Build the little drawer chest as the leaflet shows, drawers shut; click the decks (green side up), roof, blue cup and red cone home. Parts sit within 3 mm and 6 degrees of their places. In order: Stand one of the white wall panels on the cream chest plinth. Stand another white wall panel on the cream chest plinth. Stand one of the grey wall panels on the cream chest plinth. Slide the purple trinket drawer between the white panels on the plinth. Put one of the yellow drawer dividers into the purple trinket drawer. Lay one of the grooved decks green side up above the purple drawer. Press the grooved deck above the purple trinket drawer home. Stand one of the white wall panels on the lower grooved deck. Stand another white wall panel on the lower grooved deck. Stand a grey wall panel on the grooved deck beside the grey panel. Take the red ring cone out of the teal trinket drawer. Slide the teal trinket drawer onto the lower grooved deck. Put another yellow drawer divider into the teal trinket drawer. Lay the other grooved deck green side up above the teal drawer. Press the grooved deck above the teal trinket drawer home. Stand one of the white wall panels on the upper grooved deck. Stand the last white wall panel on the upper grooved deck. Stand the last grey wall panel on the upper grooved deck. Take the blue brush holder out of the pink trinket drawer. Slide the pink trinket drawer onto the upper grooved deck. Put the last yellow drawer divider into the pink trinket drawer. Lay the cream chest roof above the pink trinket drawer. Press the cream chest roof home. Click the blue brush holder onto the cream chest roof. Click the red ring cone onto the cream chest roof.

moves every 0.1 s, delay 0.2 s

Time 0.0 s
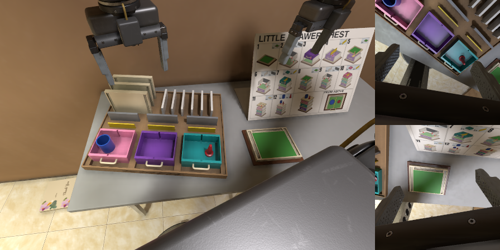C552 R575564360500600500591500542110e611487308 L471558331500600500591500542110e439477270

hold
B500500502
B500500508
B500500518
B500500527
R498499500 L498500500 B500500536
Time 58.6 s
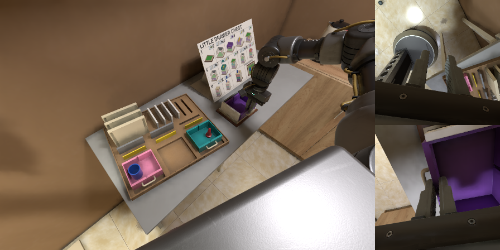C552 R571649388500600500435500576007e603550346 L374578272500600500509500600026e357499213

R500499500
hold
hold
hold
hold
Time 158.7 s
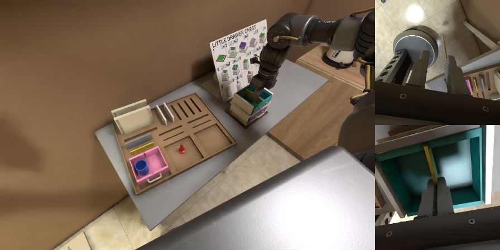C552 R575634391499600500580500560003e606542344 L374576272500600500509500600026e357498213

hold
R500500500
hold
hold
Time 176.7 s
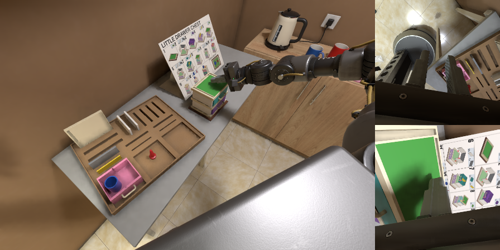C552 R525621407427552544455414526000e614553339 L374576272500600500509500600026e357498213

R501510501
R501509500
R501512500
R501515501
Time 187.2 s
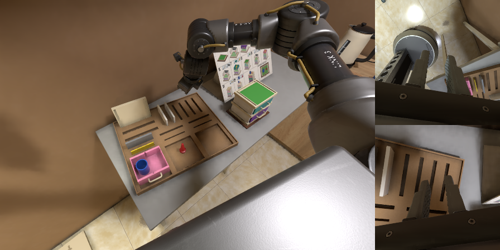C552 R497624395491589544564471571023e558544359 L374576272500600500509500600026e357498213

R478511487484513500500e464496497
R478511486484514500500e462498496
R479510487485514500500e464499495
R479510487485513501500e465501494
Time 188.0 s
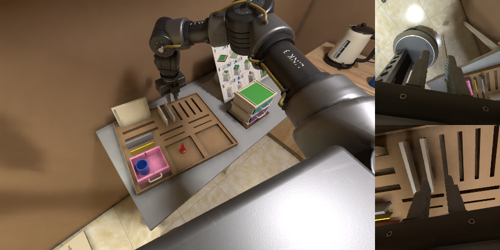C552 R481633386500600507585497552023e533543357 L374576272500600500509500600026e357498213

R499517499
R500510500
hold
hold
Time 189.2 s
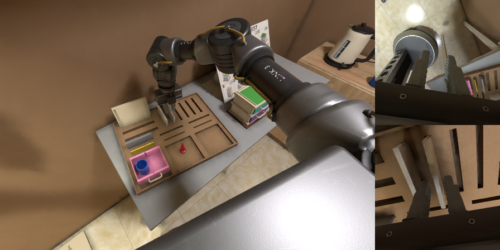C552 R478649385500600500589500546023e525556355 L374576272500600500509500600026e357498213

hold
hold
R500500500501500501477
hold
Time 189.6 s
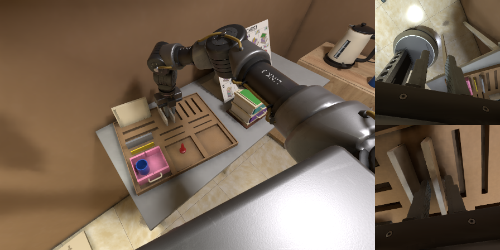C552 R478652385500600500588500547023e525558354 L374576272500600500509500600026e357498213

R501500500500500500500
hold
hold
hold
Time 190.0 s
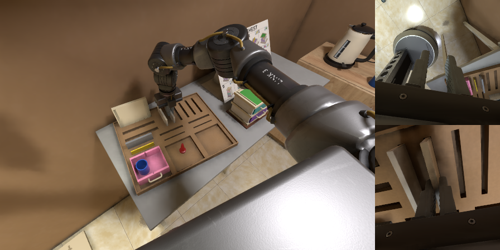C552 R478652385499600500588500547007e525558355 L374576272500600500509500600026e357498213

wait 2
R500494500
R500487500
R501477500
R505473499e509478504
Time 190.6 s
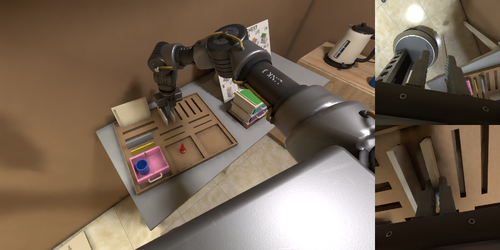C552 R478651385499600500588500547007e526556355 L374576272500600500509500600026e357498213

R516474500500499500500
R528479499
R541482499499498500500
R549481499500497500500
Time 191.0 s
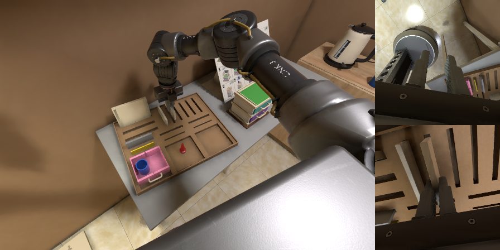C552 R482641385500600501588500547007e534548357 L374576272500600500509500600026e358498213

R554480499499497500500
R555479499500497500500e555481501
R555479498499497500500e551475497
R554479498500497500500e549476494
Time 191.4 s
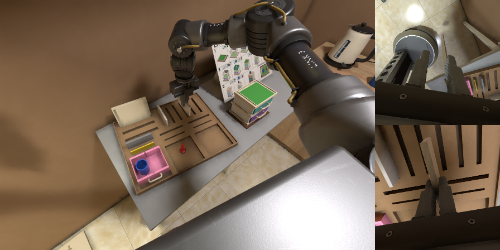C552 R500633384499600500586500550007e555542359 L374576272500600500509500600026e357498213

R554480498499497499500e549480491
R556480499e549486489
R555480499499497500500e549487486
R555479499500497500500
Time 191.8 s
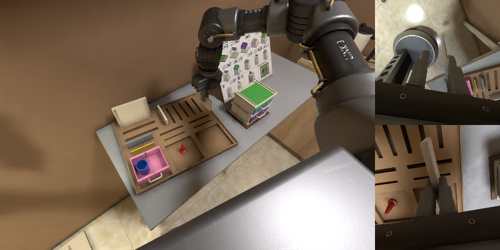C552 R522625384499600500584500554007e575534356 L374576272500600500509500600026e357499213

R555479498500497500500
R554480498500498499500e541488480
R551481499500497499500e535486480
R546484499e530488481
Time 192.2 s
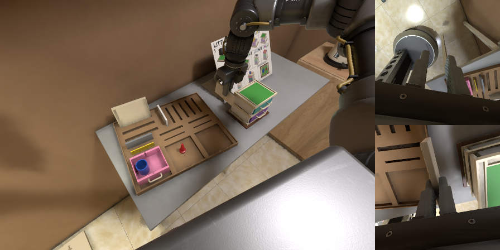C552 R541618383499600500582501557007e590531350 L374576272500600500509500600026e357498213

R535495499
R524507500500499500500
R512514500
R504514500
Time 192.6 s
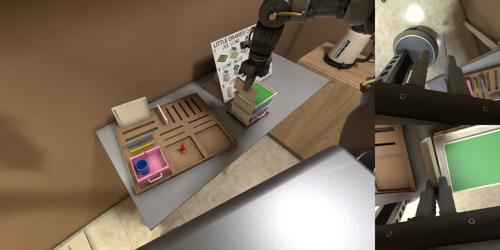C552 R560613383499600500581500559007e604528343 L374576272500600500509500600026e357499213

R500509500500500499500
hold
R500500500500500500500
hold
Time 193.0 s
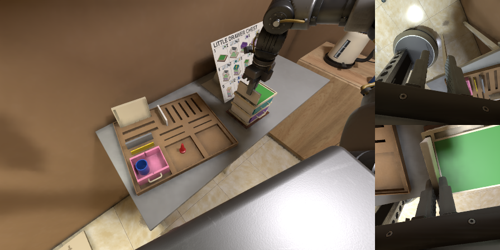C552 R562618382500600500580500560007e604530343 L374576272500600500509500600026e357498213

R500500500
hold
R499502500
R499504500501500500500
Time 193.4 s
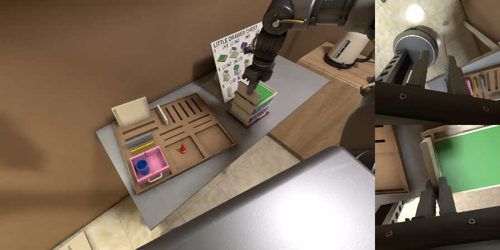C552 R562618383500600500580500560007e604530343 L374576272500600500509500600026e357498213

R499505500
R500505500
R500504500
R500503500
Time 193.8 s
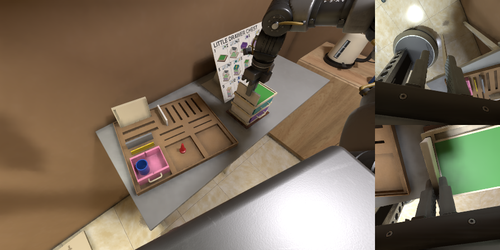C552 R562619383500600501580500560007e604531343 L374576272500600500509500600026e357498213

hold
hold
hold
R500500500500500500512
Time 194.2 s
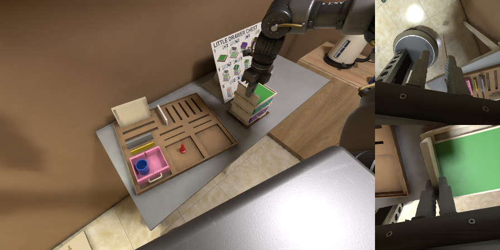C552 R562620383500600501580500560007e604531343 L374576272500600500509500600026e357498213

hold
hold
hold
hold
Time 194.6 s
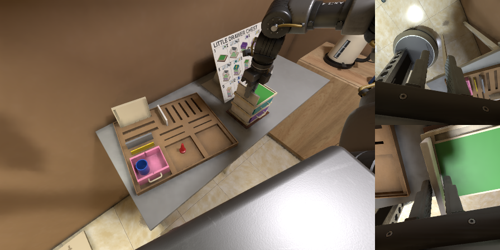C552 R562620383500600501580500560019e604531343 L374576272500600500509500600026e357498213

hold
R500495499
R500488499
R500478500
R499473500500500500505
R491477499
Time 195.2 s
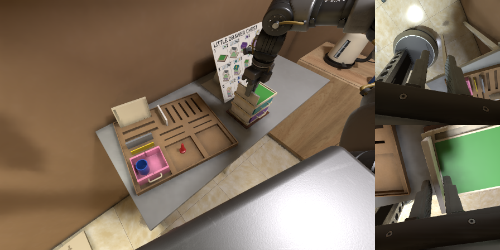C552 R562616382499600501580500560019e605530342 L374576272500600500509500600026e357498213

R480487499499501500500
R466499499e475492512
R456508500500502500500
R448513499500503500500
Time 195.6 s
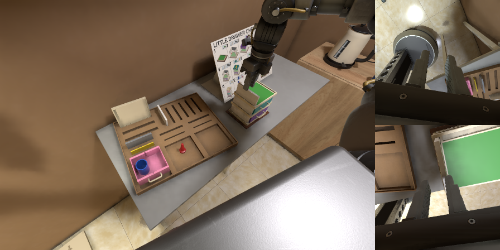C552 R557610383499600501581500559024e603527343 L374576272500600500509500600026e357498213

R444514498500503500500
R444515498500503500500
R444515498e452506517
R445514499500503501500e451506514
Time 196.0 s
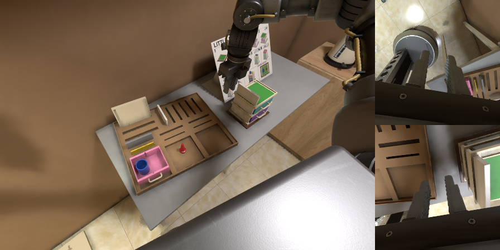C552 R537615382500600500583500556024e588526350 L374576272500600500509500600026e357498213

R445514498e450505511
R444515498500503500500
R443514498500503500500
R445514498500503500500
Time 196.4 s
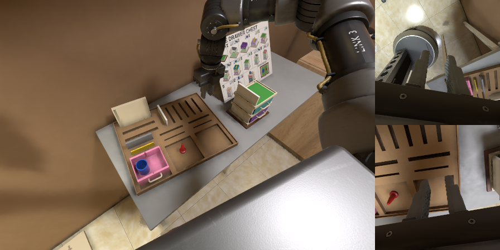C552 R515621381500600500585500553024e569529356 L374576272500600500509500600026e357498213

R445514498500502501500
R444515498500502501500
R445514499501503500500
R449513499501503500500e445511490
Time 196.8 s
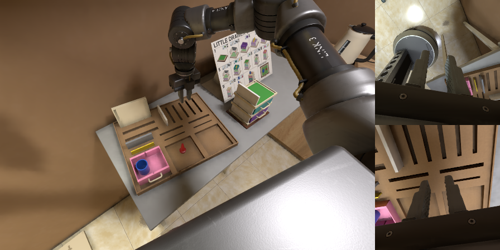C552 R490627381500600499587501550024e542535357 L374576272500600500509500600026e357498213

R454513498
R467516499
R479521499500501500500
R491520501
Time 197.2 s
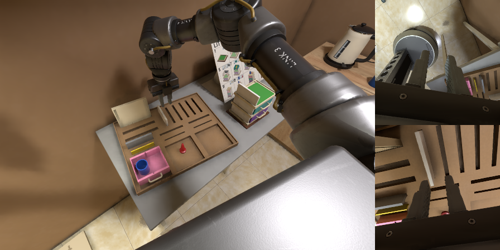C552 R472633380500600500588500547024e523541354 L374577272500600500509500600026e358498213

R497517501
R500509501
hold
hold
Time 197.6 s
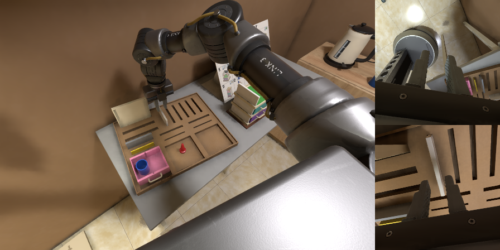C552 R469640380500600500589500547024e519546352 L374576272500600500509500600026e357498213

hold
hold
R501505500
R501511499
R501519499
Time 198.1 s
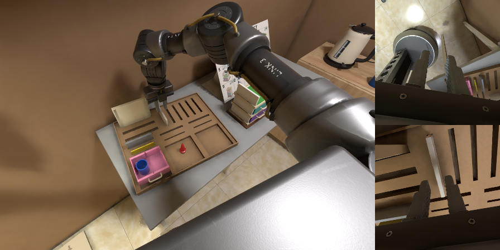C552 R469640380500600500588500547024e519546353 L374576272500600500509500600026e357498213

R500522499
R500521500
R500516500
R501509500
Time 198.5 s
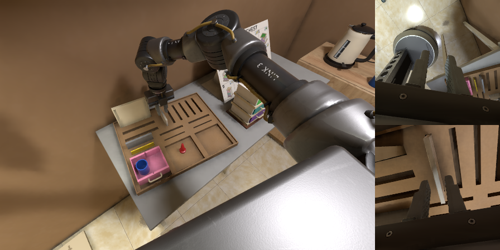C552 R470646380500600500588500547024e518551352 L374576272500600500509500600026e357498213

hold
hold
R500500500500500501476
hold
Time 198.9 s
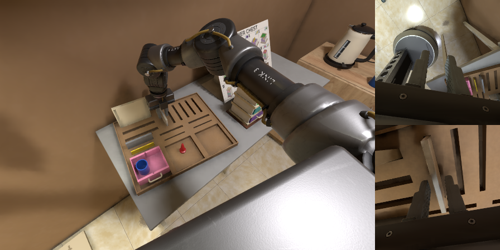C552 R470650380500600500588500547024e518554352 L374576272500600500509500600026e357498213

R500500500
hold
hold
hold
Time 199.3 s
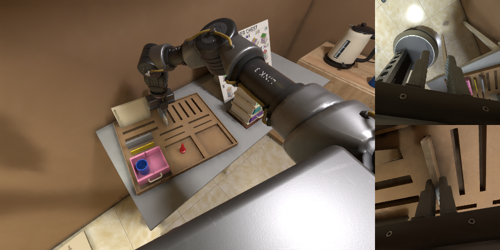C552 R470650380499600500588501547007e518554352 L374576272500600500509500600026e357498213

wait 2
R500494500
R500487500
R500480501503500502500
R501477502505500504500
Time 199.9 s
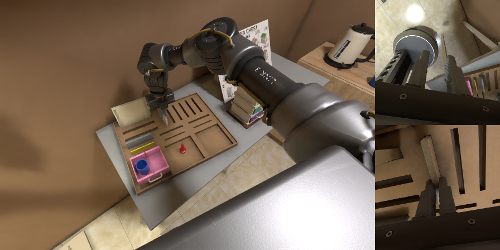C552 R470649380499600500588501547007e518553352 L374576272500600500509500600026e357498213

R506478505508500505500e527479509
R513480509509500506500
R524481514511499506500
R532480518512499507500
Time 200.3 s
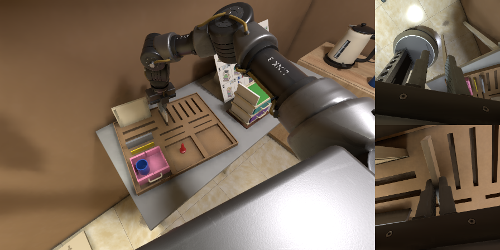C552 R472640382493599510588501547007e529545356 L374576272500600500509500600026e357498213

R541478522512498505500
R547476524512498504500e556483504
R548474525512498502500e552482500
R549475525512499501500e552481496
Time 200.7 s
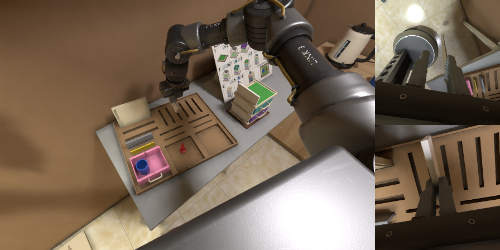C552 R487631390486596526587500549007e550539359 L374576272500600500509500600026e357498213

R550475525512499500500
R551476523512499499500
R552478521509500497500
R555480518506500495500e541488488
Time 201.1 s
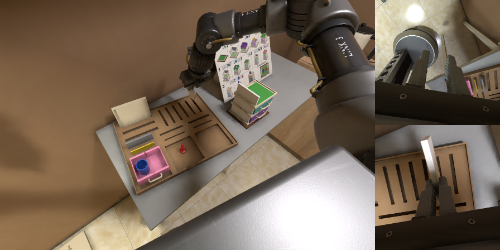C552 R506621400484590541586492550007e571533357 L374576272500600500509500600026e357499213

R557482515503500494500
R558483512502499493500
R559486509501500493500
R559489506500500493500e538505485
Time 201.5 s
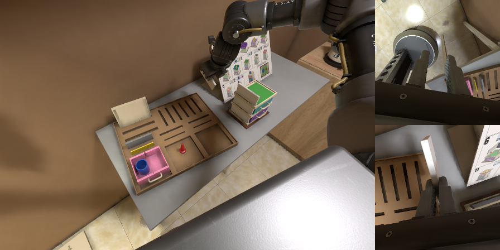C552 R528614406491588546585483550007e587529351 L374576272500600500509500600026e357498213

R559492503497500493500e536505484
R558494500493499493500e529501485
R555496497488499494500
R553498494483499495500
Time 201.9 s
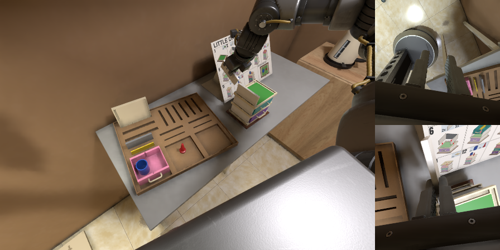C552 R551610407498590543583477551007e600530345 L374576272500600500509500600026e357499213

R553499492480499497500
R553498492480499499500
R552498493482499500500
R548499493485499500500
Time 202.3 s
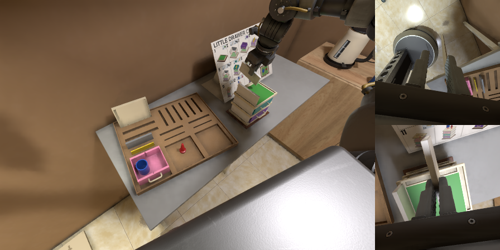C552 R573610405501598519581488557007e605530342 L374576272500600500509500600026e357498213

R536506495488499500500
R523514496491499501500e490502507
R510518498e492505507
R503515500498500500500
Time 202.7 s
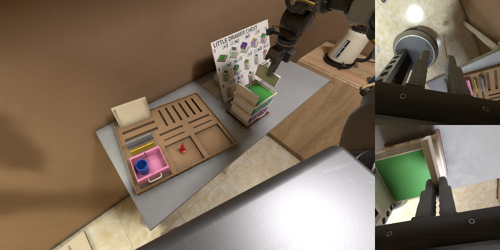C552 R587611403500600503580498560007e604530343 L374576272500600500509500600026e357499213

R500509500
hold
R500500499
hold
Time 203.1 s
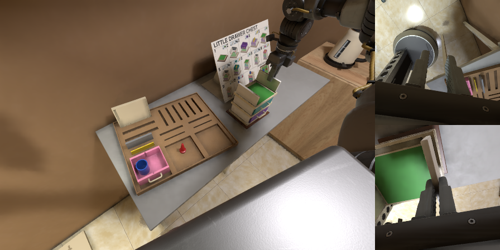C552 R588616402500600500580500560007e602532345 L374576272500600500509500600026e357498213

R500500500
R500501500
R500503500
R500505499
R500505499
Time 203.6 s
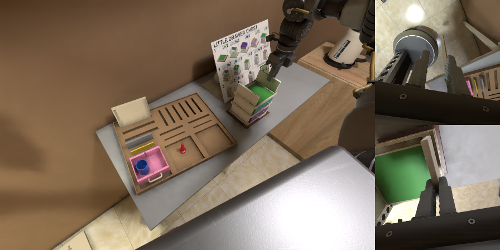C552 R589616402500600500580500560007e602532345 L374576272500600500509500600026e357498213

R500505499
R500505500
R500504500
R500500500
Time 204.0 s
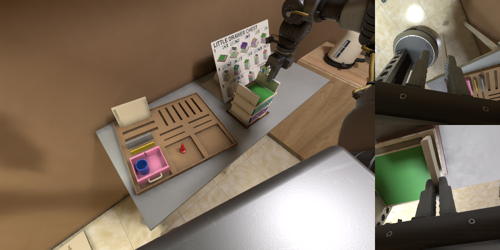C552 R588618402500600500580500560007e603533345 L374576272500600500509500600026e357498213

hold
hold
hold
hold
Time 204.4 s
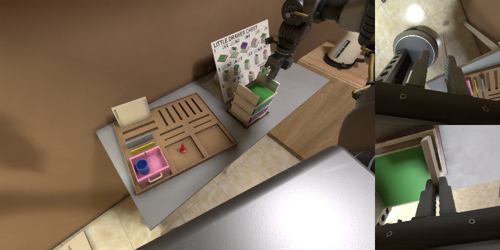C552 R588618402500600500580500560007e603533345 L374576272500600500509500600026e357498213

hold
R500500500500500500512
hold
hold
hold
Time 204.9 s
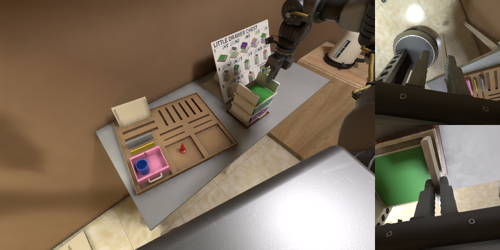C552 R588618402500600500580500560019e603534345 L374576272500600500509500600026e357498213

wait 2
R500494500
R500487500
R500478500
R499473499500499500505
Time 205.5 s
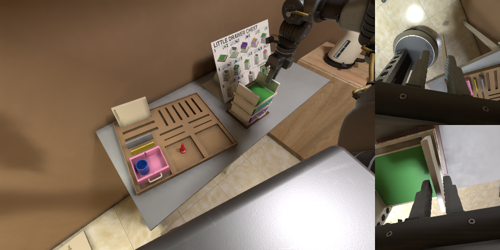C552 R588616402500600500580500560019e603533344 L374576272500600500509500600026e357498213

R491475496500497500500
R481481492500495500500
R468490487500491499500
R458497483500488500500
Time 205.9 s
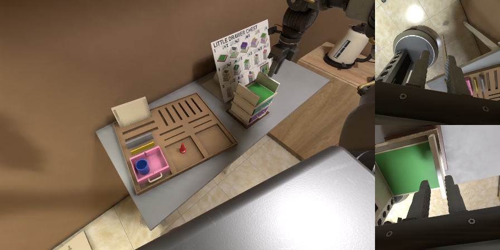C552 R585607401499600500578500563024e603528343 L374576272500600500509500600026e357498213

R451501480500486500500e492494503
R447501479499485500500e488494505
R446500479500485500500e482488506
R445500478500485501500e478486507
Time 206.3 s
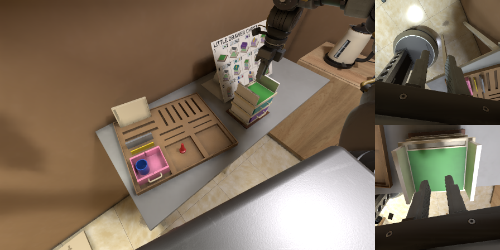C552 R567606394500600500566500575024e600526344 L374576272500600500509500600026e357498213

R447501478499485501500e476488508
R446501478499484501500e473492510
R446503478500484500500e470495511
R446504478500485500500e468497511
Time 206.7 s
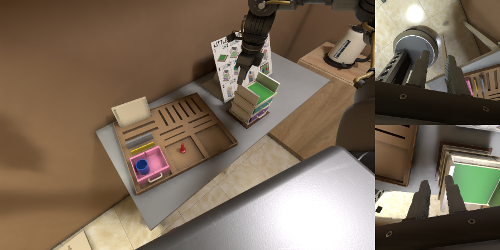C552 R549607386500600500551500586024e594522346 L374576272500600500509500600026e357498213

R446506478500485500500e464497511
R446507479499484501500e462498510
R447509479499484501500e460499509
R447510478500484501500
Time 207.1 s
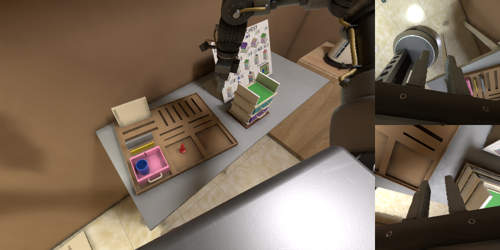C552 R525609377500600500529500596024e577520352 L374576272500600500509500600026e357498213

R447512479500485500500
R448514479500485500500
R448515479500485500500
R448516479500484501500
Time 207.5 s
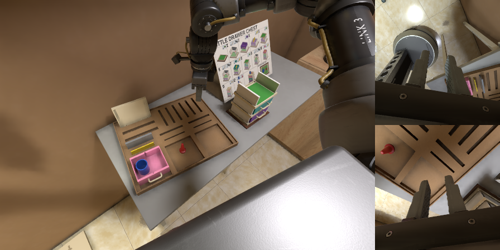C552 R504614369501600500508500600024e559521355 L374576272500600500509500600026e357498213

R449518480500484501500
R449519480500484501500
R449519479500485500500
R449519479500485500500
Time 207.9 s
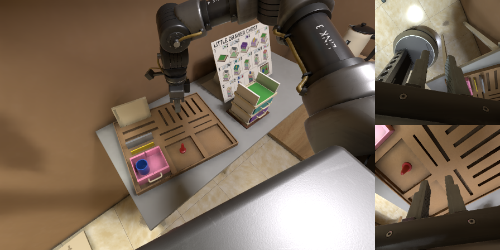C552 R486620362500600500489500599024e545525355 L374576272500600500509500600026e357498213

R449518480500485500500
R450518480500485501500
R453517481500486501500e453511482
R459517483501487501500
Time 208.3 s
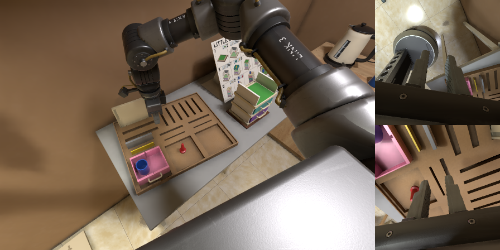C552 R466627354500600499469501595024e524531352 L374576272500600500509500600026e357498213

R470519488501490500500
R481522492500494500500
R491521497
R497517499
